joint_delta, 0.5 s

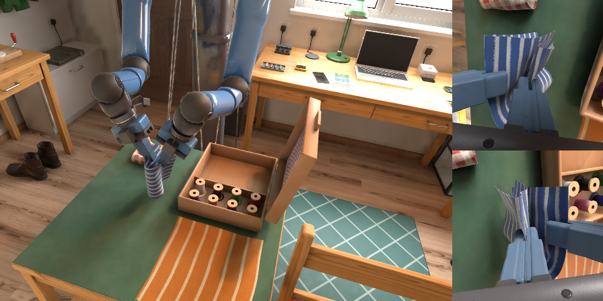R joints -18 27 85 26 -103 22, 543 26 912, -3 44 -90, -7 89 45, 2. L joints -4 23 90 29 -111 11, 543 70 911, -3 -44 -90, 6 90 -44, 2. Torso joints 669. Base. Camera 1122 377 1465, -77 -17 -62, -28 96 8

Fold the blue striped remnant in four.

R521473501516520472501 L474486494477528505501 B500500500
